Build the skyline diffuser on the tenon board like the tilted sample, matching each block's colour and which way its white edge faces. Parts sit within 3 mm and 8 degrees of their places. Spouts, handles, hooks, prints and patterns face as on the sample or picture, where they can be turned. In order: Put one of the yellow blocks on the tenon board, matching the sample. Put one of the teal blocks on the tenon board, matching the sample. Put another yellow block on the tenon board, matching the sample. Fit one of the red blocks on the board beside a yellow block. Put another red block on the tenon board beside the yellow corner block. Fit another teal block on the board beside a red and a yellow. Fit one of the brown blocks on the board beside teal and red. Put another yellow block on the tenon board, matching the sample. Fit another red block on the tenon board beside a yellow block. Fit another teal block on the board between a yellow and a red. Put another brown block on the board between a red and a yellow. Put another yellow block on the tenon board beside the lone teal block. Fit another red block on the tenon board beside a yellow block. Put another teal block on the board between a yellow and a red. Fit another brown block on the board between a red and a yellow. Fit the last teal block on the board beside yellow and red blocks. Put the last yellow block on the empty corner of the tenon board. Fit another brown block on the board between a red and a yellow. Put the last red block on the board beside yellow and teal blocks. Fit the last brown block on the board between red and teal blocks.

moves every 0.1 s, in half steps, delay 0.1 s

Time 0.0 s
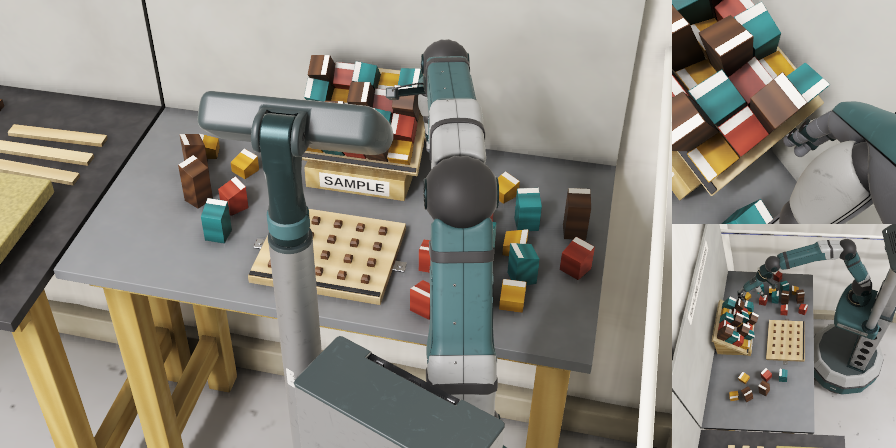C542 R527772619499600500505500600096t515488623i521606624m504606625e527714502

hold
R504500486498502502500
R512500465494508503500
R524498435487516508500
R534496404478526511500
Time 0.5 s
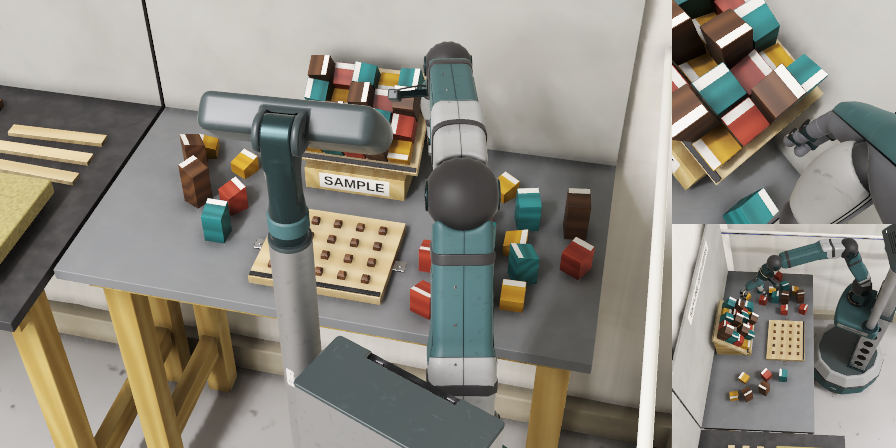C542 R529772614497600497509503600096t515488623i521606624m504606625e527712500

R540496386472534515500
R545498381468540516500
R547500383466544518500
R547500383466546518500
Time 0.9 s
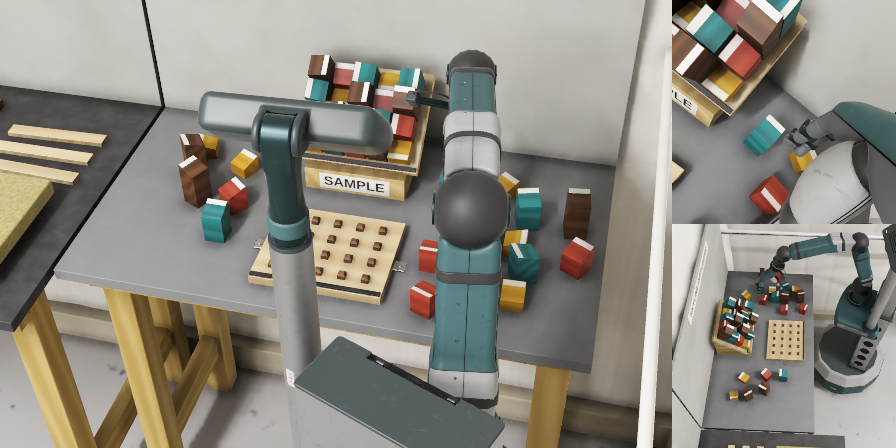C542 R535772594485597483528521594096t515488623i521606624m504606625e528708487

R547498381466548516500
R547498379466548516500
R547500379468550514500
R547500381470548512500
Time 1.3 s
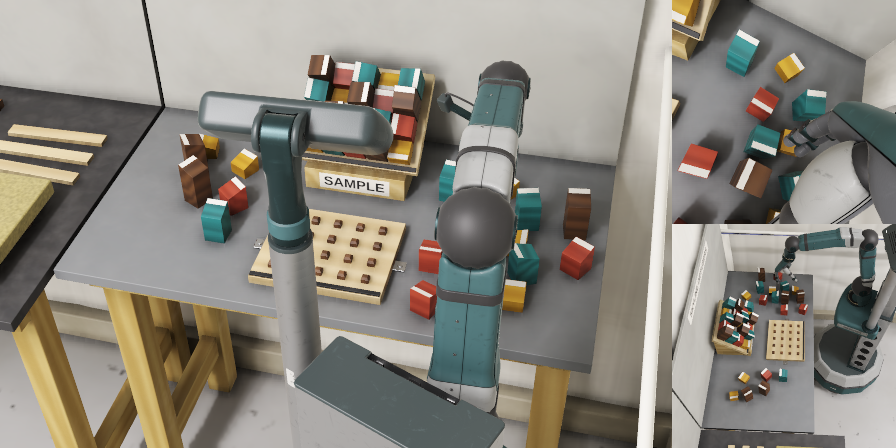C542 R544772569466589469553545572096t515488623i521606624m504606625e528705476

R539500398477540509500
R528500425483528506500
R515500458491516505500
R508498483496506501500
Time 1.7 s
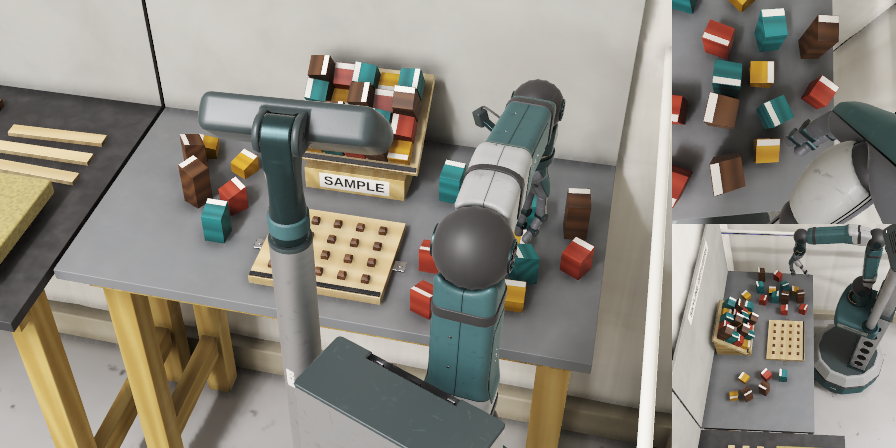C542 R551771547450580468567559544096t515488623i521606624m504606625e526704466

R502500496
R500500500
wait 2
B500500499
B500500498
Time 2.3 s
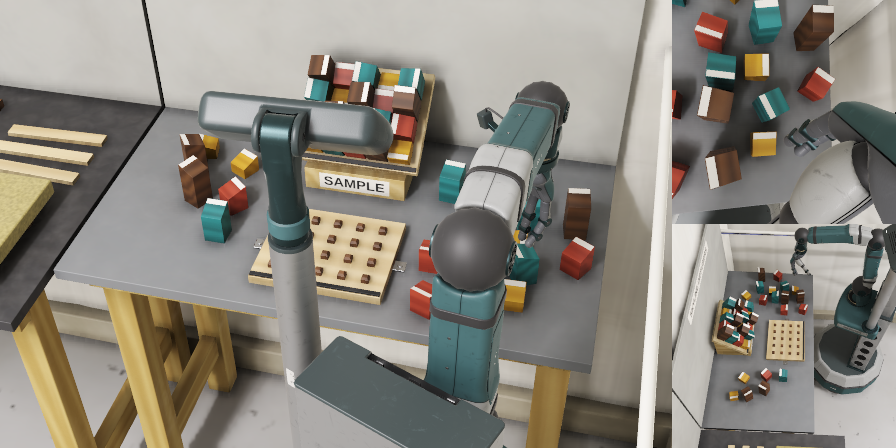C542 R551771546449580468567560543096t515488623i521606624m504606625e526704465

R498500502 B500500497
B500500496
R498500502 B500500496
R496500501500498500500 B500500495
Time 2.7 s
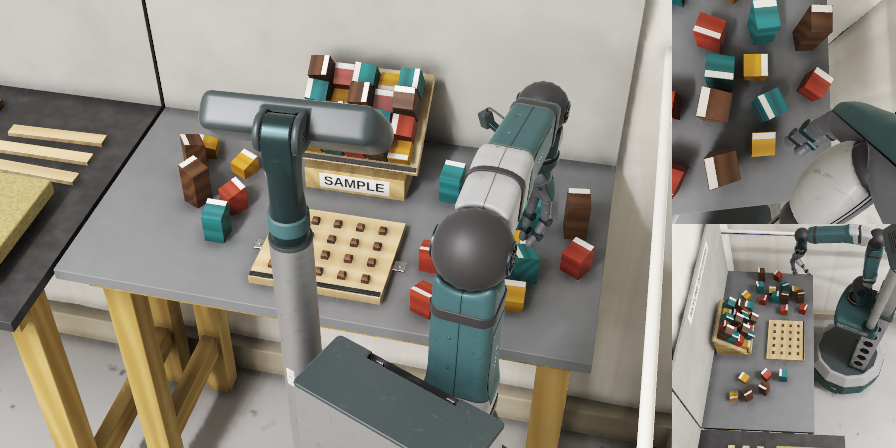C542 R552771546449580468568560542096t515488623i521606624m504606625e526704465

R494500501 B500500494
R494500501 B500500493
R494500503500498500500 B500500492
R492500503 B500500491
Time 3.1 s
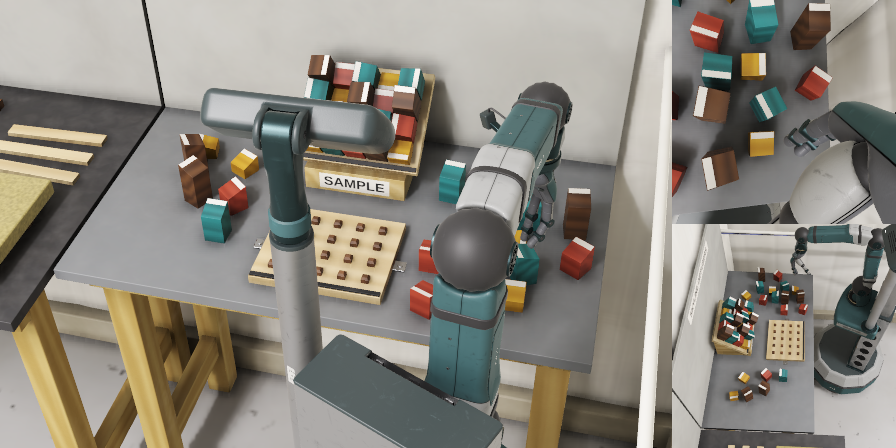C542 R552771545449580468568560542096t515488623i521606624m504606625e526704465

R489500505500496500500 B500500490
R489500505 B500500490
R487500504500496500500 B500500489
R487500504500496500500 B500500489
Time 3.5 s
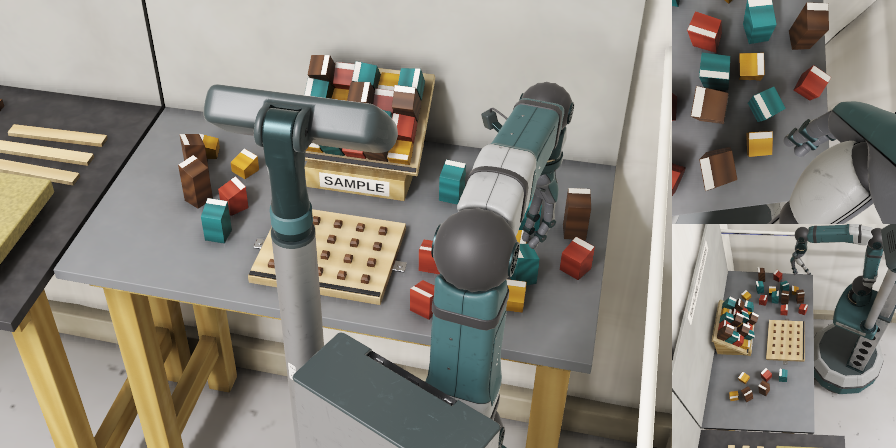C542 R553771545449580469568560542096t515488623i521606624m504606625e527704465

R485498506500496500500 B500500488
R485500506500496500500 B500500487
R485500506500496500500 B500500485
R483500506500494500500 B500500485
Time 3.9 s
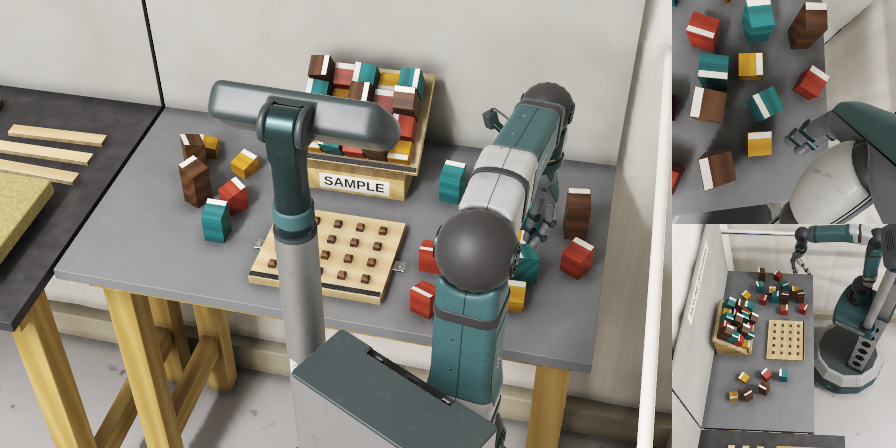C542 R553771545448580469568560541096t515488623i521606624m504606625e527704465

R481500508500494500500 B500500485
R481500508500494500500 B500500484
R481500508500494500500 B500500483
R479500507500494500500 B500500482
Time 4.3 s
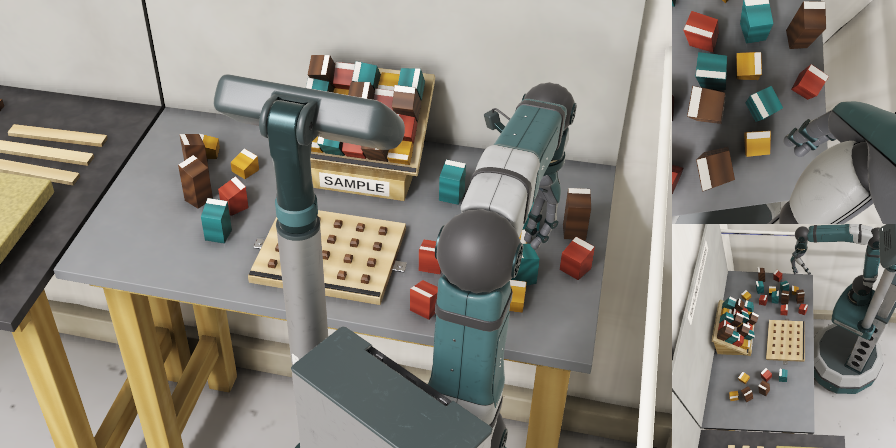C542 R554771545448580469569560541096t515488623i521606624m504606625e528704464

R479500509500494500500 B500500482
R477500509500494500500 B500500481
R477500509500492500500 B500500481
R475498509500492500500 B500500480
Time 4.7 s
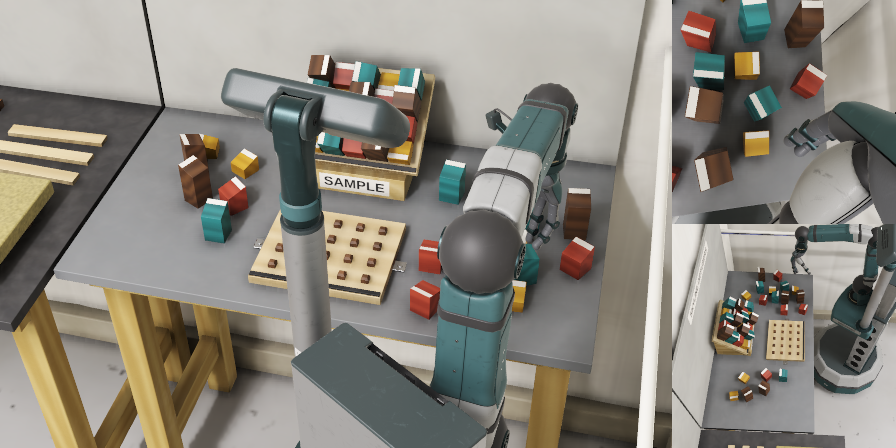C542 R554771545448580470569560541096t515488623i521606624m504606625e528704464

R474498511500492500500 B500500480
R474500511500492500500 B500500479
R474500511500492500500 B500500478
R474500511500492500500 B500500478
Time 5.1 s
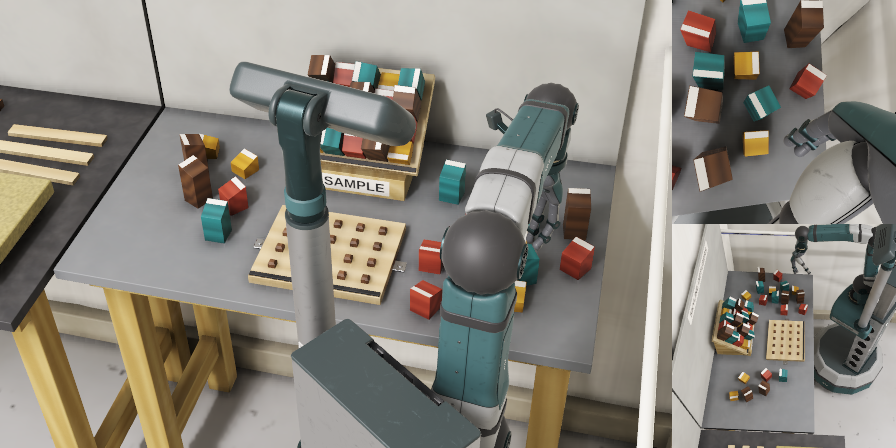C542 R554771545448580469569560541096t515488623i521606624m504606625e529704464

R472500511500492500500 B500500477
R470500512500492500500 B500500477
R470500512500492500500 B500500477
R470500512500492500500 B500500477
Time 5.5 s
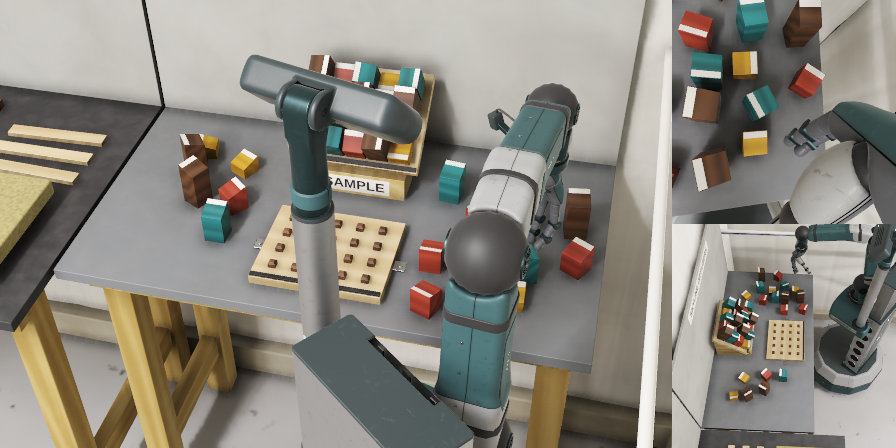C542 R555771545448580470569560540096t515488623i521606624m504606625e530704463

R470500512500490500500 B500500476
R470498512500490500500 B500500475
R468500512500490500500 B500500475
R468500512500492500500 B500500475
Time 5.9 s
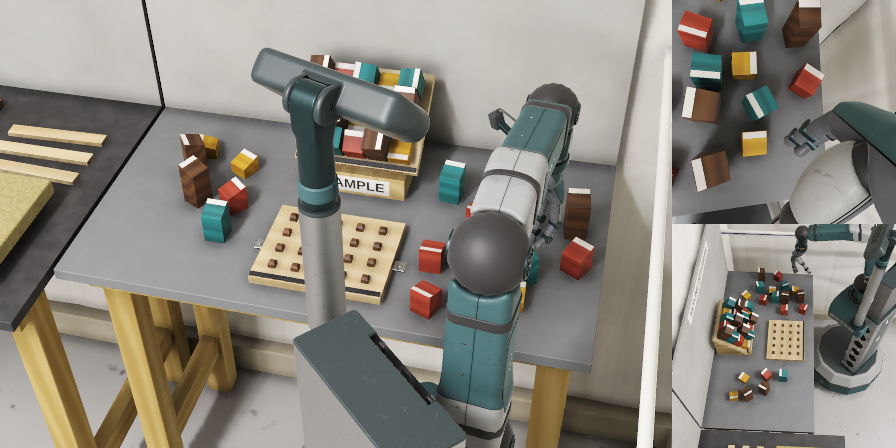C542 R555771544448580470569560540096t515488623i521606624m504606625e531704463

R468500512500490500500 B500500475
R468500514500490500500 B500500474
R466500514500490500500 B500500474
R466500514500490500500 B500500474
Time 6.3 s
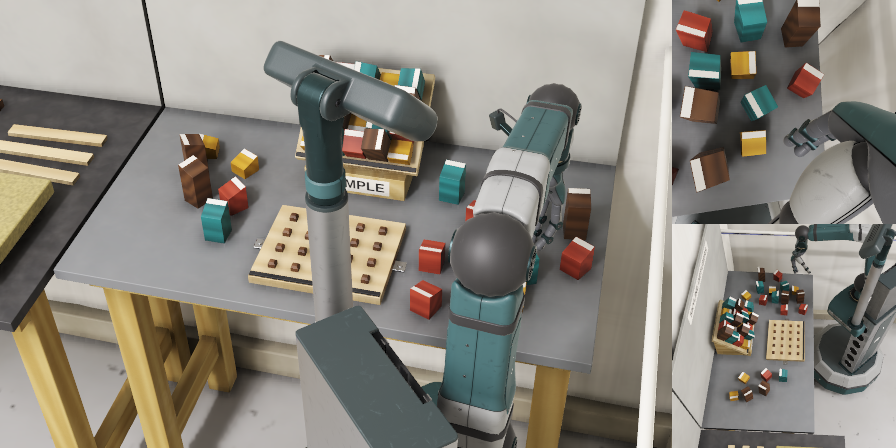C542 R555771544448580470569560540096t515488623i521606624m504606625e531704463

R466500514500490500500 B500500474
R466500514500490500500 B500500474
R466500514500490500500 B500500473
R466498514500490500500 B500500473
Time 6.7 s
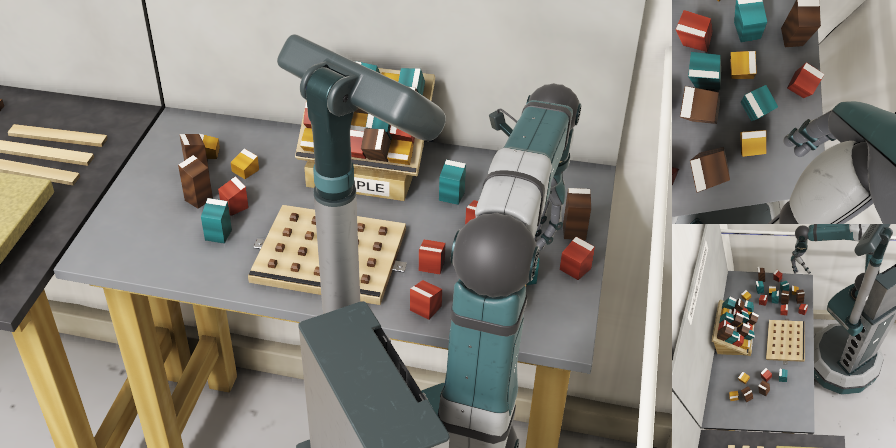C542 R555771544448580470569560540096t515488623i521606624m504606625e532705463

R466498514500490500500 B500500473
R466500514500490500500 B500500474
R464500514500490500500 B500500474
R466500514500490500500 B500500474
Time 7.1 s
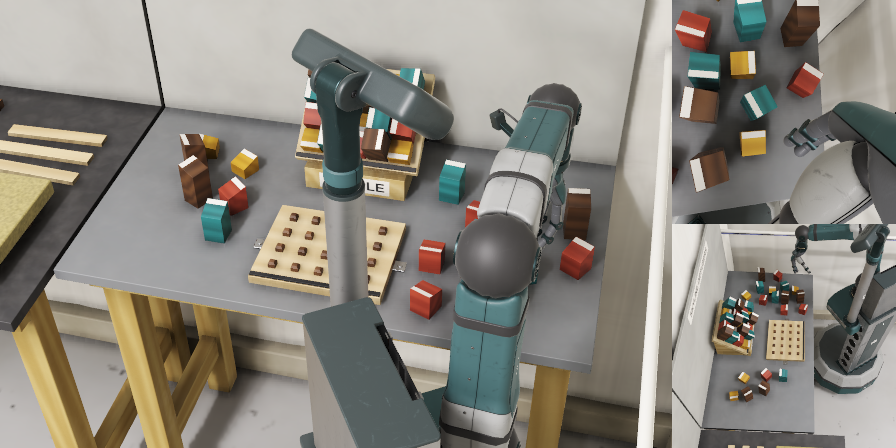C542 R555771544448580470569560540096t515488623i521606624m504606625e533705462

R466500514500490500500 B500500474
R466500514500490500500 B500500474
R466500514500490500500 B500500474
R466500514500488500500 B500500473
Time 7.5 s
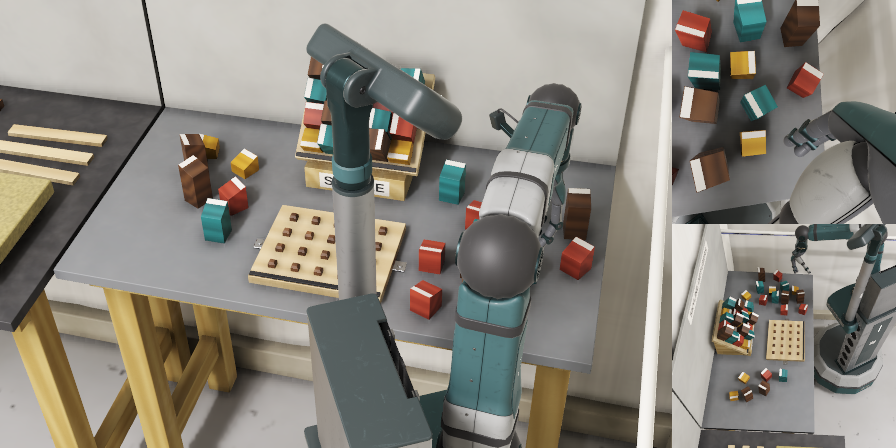C542 R555771544448580470569560540096t515488623i521606624m504606625e533705462

R466500514500490500500 B500500474
R466500514500490500500 B500500474
R466500514500490500500 B500500475
R466500514500490500500 B500500475
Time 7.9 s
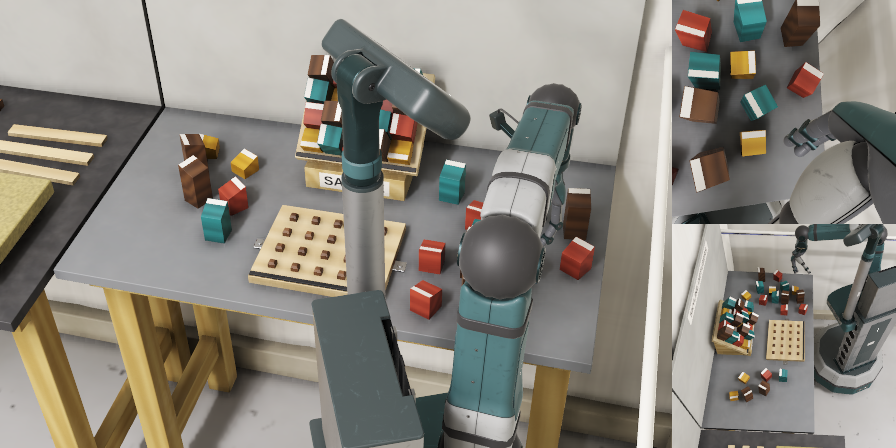C542 R555771544448580470569560540096t515488623i521606624m504606625e534705462

R466498514500490500500 B500500475
R466498514500490500500 B500500475
R468500512500490500500 B500500476
R468500512500490500500 B500500477
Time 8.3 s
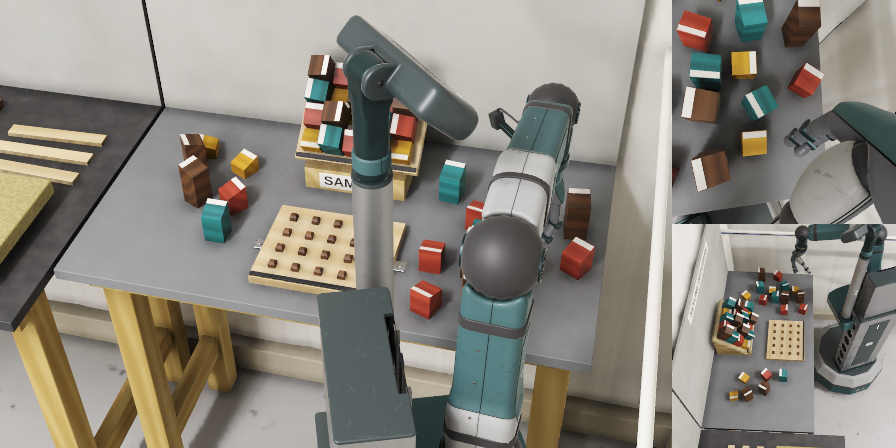C542 R555771544448580470569560540096t515488623i521606624m504606625e534705462

R468500512500490500500 B500500477
R468500512500490500500 B500500477
R470500512500492500500 B500500477
R470500512500492500500 B500500478
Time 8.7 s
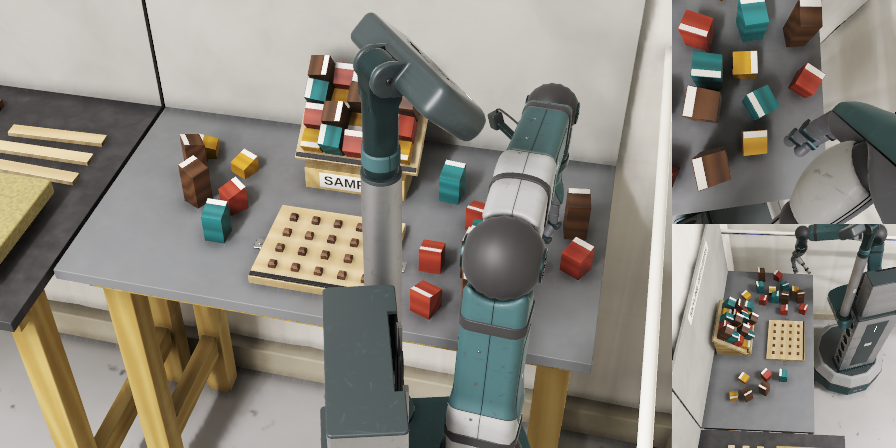C542 R555771544448580469569560540096t515488623i521606624m504606625e535705462

R470500512500492500500 B500500478
R470500512500490500500 B500500479
R472500511500492500500 B500500479
R472500511500492500500 B500500480
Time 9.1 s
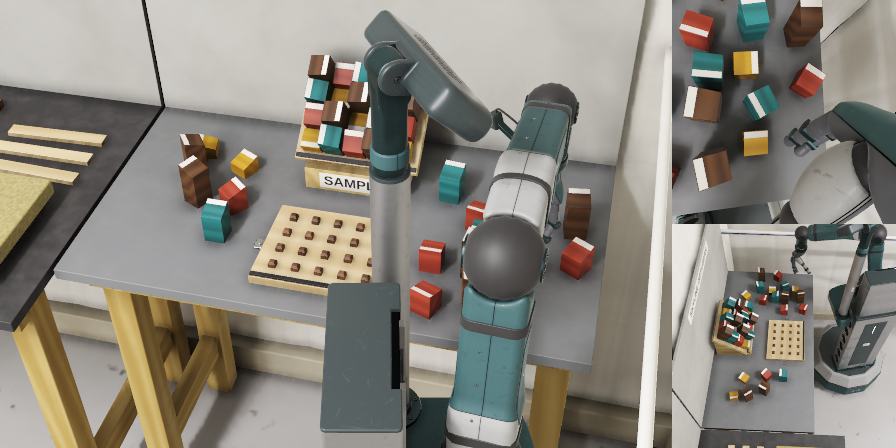C542 R554771545448580469569560540096t515488623i521606624m504606625e535705462

R472498511500492500500 B500500481
R472500511500492500500 B500500482
R474500511500492500500 B500500482
R477500509500492500500 B500500482
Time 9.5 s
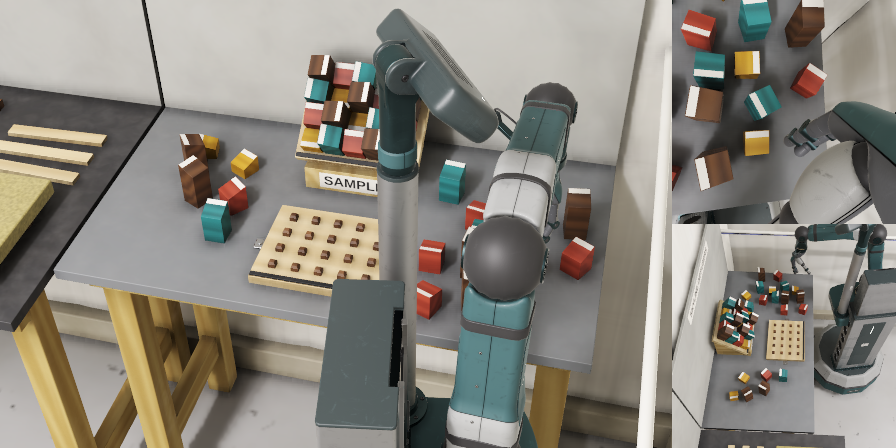C542 R554771545448580469569560540096t515488623i521606624m504606625e535705462

R477500509500494500500 B500500483
R477500509500494500500 B500500484
R477498509502494500500 B500500485
R479500509500492500500 B500500485
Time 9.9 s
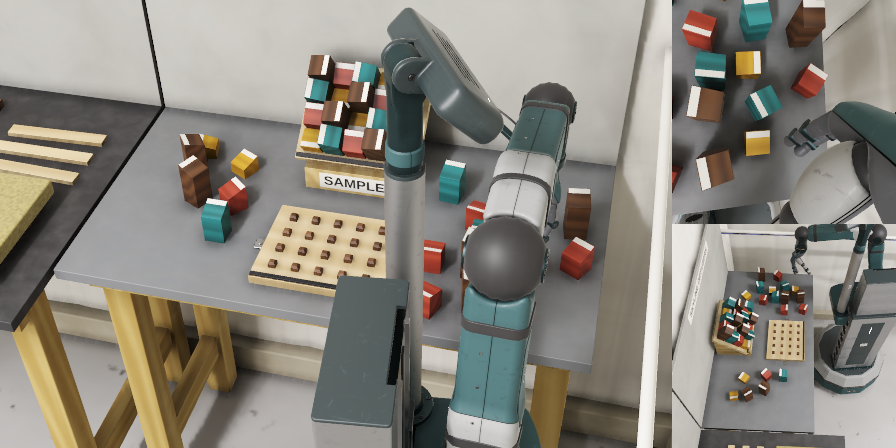C542 R554771545448580469569560540096t515488623i521606624m504606625e535705462

R479500507500494500500 B500500486
R481500508500494500500 B500500487
R481500506500494500500 B500500488
R483500506500494500500 B500500488
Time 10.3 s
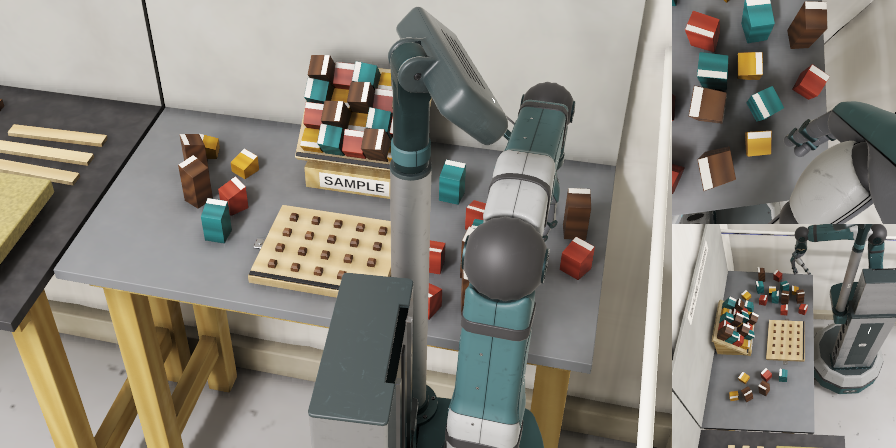C542 R553771545448580469568560541096t515488623i521606624m504606625e535705462

R485500506500496500500 B500500489
R485498506500496500500 B500500490
R485500506500496500500 B500500491
R485500506500496500500 B500500491
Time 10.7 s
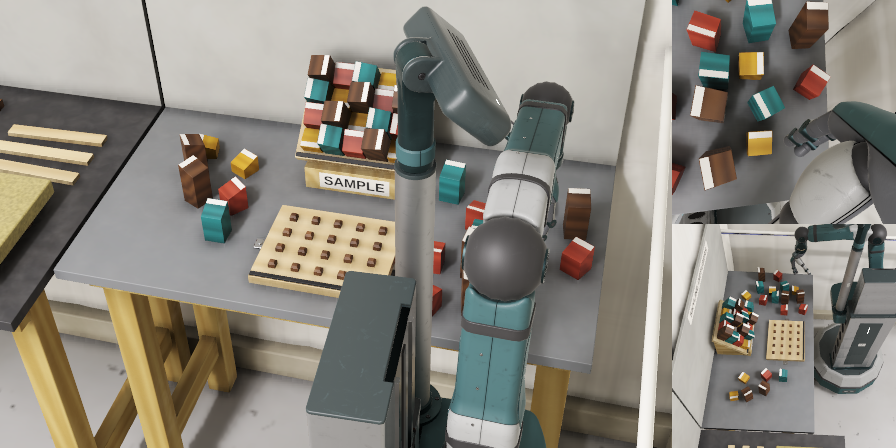C542 R553771545449580468568560541096t515488623i521606624m504606625e535706462

R487500504500496500500 B500500492
R487500504500496500500 B500500493
R489500505 B500500494
R492498503500498500500 B500500495
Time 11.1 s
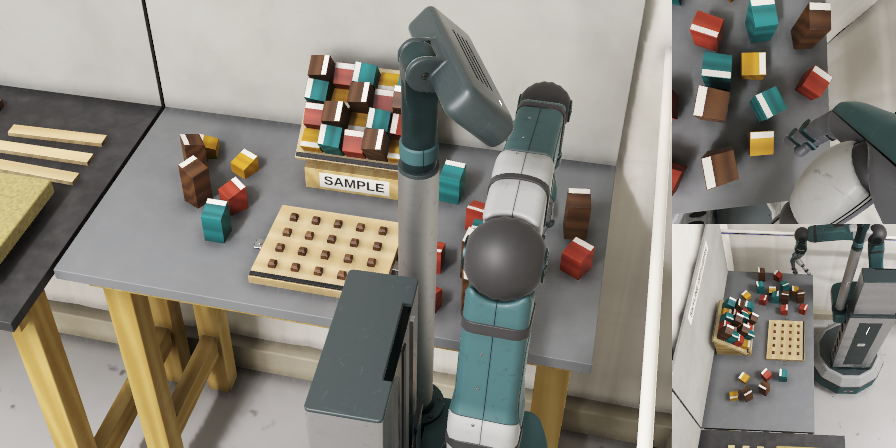C542 R552771546449580468568560542096t515488623i521606624m504606625e535706462

R492498503500498500500 B500500496
R492500503 B500500497
R494500501500498500500 B500500497
R496500501
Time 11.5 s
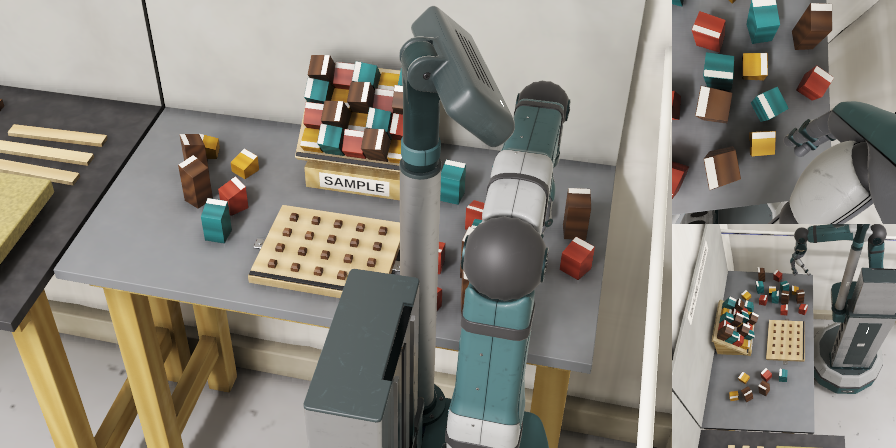C542 R552771546449580468568560542096t515488623i521606624m504606625e535706462

hold
hold
R502500498 B499500500
R504500499
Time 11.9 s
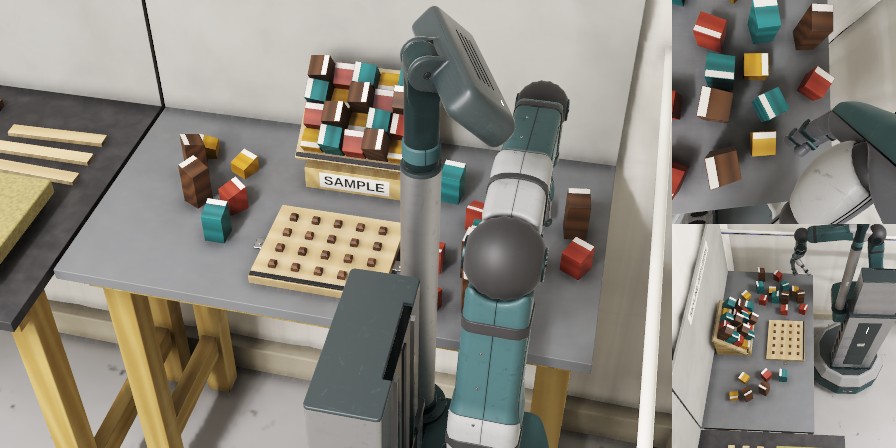C542 R552771546449580468568560542096t515488623i521606624m504606625e535706462

R504500499 B498500501
R506500499 B497500502
R508500497 B496500502
R508500497 B495500502
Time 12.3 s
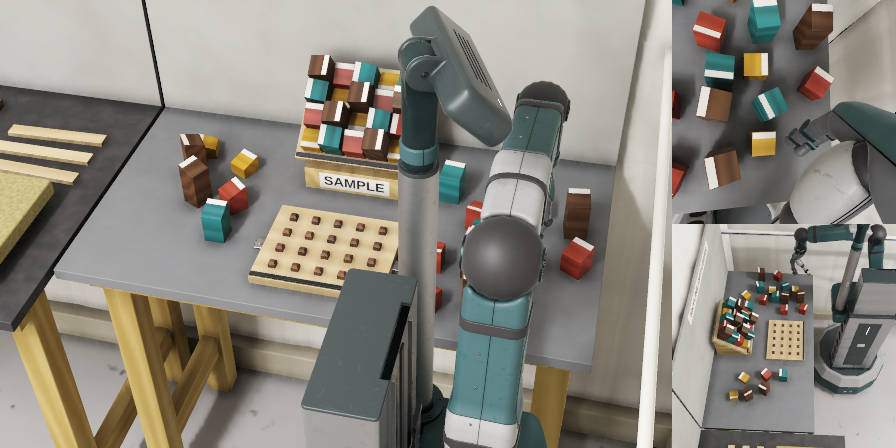C542 R552771546449580468568560542096t515488623i521606624m504606625e534706462

R513500496 B494500502
R513500496 B494500502
R515498496 B493500502
R519500494 B493500502
